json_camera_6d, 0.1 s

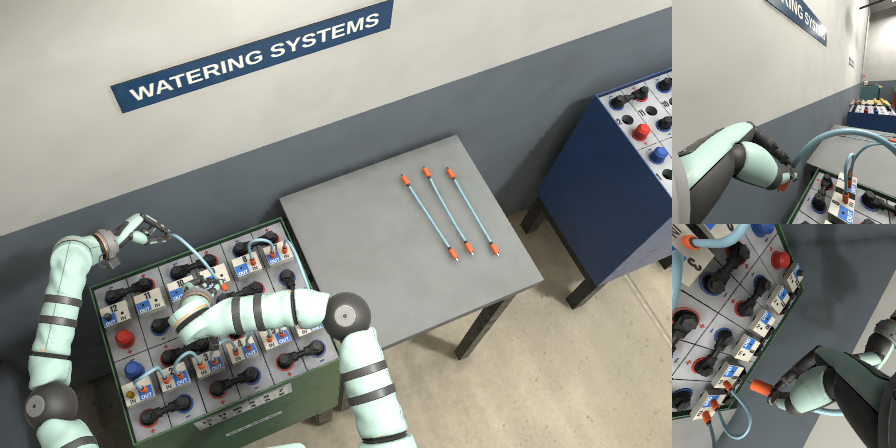R -261 124 1417, 51 -30 81, -86 -18 48, 0, tips 14 31 105, 13 47 105, 6 38 53. L -375 26 1431, 72 29 63, -19 96 -23, 0, tips 12 -33 105, 13 -48 107, 6 -38 52. Base. Camera 2394, 2 -44 -90
{"right": {"position": [-0.261, 0.124, 1.417], "rotation": [0.001, 0.938, 0.347, -0.860, -0.176, 0.478], "gripper": 0.000, "thumb": [0.014, 0.031, 0.105], "index": [0.013, 0.047, 0.105], "middle": [0.006, 0.038, 0.053]}, "left": {"position": [-0.375, 0.026, 1.431], "rotation": [0.671, -0.047, -0.740, -0.186, 0.955, -0.230], "gripper": 0.000, "thumb": [0.012, -0.033, 0.105], "index": [0.013, -0.048, 0.107], "middle": [0.006, -0.038, 0.052]}, "base": [0.000, 0.000, 0.000]}

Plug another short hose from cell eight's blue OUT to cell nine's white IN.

{"right": {"position": [-0.251, 0.108, 1.435], "rotation": [-0.095, 0.890, 0.446, -0.844, -0.309, 0.438], "gripper": 0.000, "thumb": [0.015, 0.053, 0.095], "index": [0.018, 0.026, 0.095], "middle": [0.006, 0.038, 0.052]}, "left": {"position": [-0.367, 0.016, 1.443], "rotation": [0.624, -0.175, -0.762, -0.055, 0.962, -0.267], "gripper": 0.000, "thumb": [0.021, -0.076, 0.073], "index": [0.026, -0.002, 0.069], "middle": [0.006, -0.038, 0.052]}, "base": [0.000, 0.000, 0.000]}
